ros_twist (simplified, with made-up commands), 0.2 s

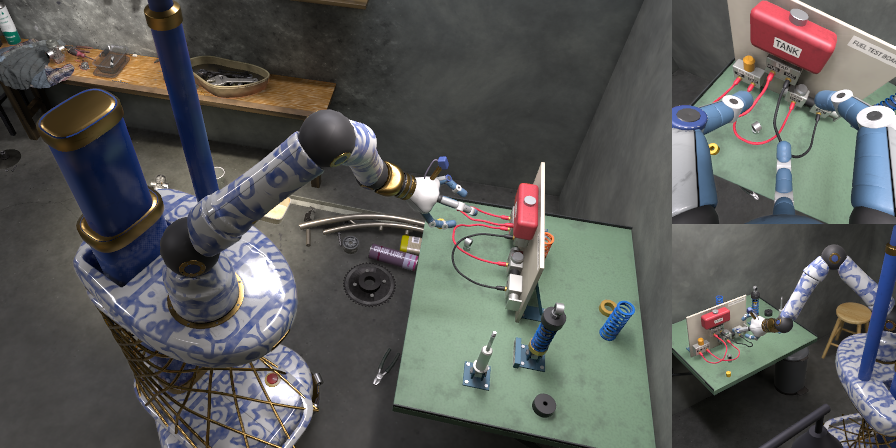R 370 538 861, 70 53 -49, 48 -85 -23, 70, tips 0 -43 147, 37 21 147, -37 21 147. Base. Camera 684 -380 1923, -38 51 -77, 80 60 0

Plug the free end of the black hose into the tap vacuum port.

twist: {linear: {x: -0.006, y: 0.000, z: -0.001}, angular: {x: 0.00, y: 0.00, z: 0.00}}
gripper: {position: 0.070}
thumb: {thumb_x: 0.000, thumb_y: 0.000, thumb_z: 0.000}
index: {index_x: 0.000, index_y: 0.000, index_z: 0.000}
middle: {middle_x: 0.000, middle_y: 0.000, middle_z: 0.000}
cmd_vel: {linear: {x: 0.000, y: 0.000}, angular: {z: 0.00}}
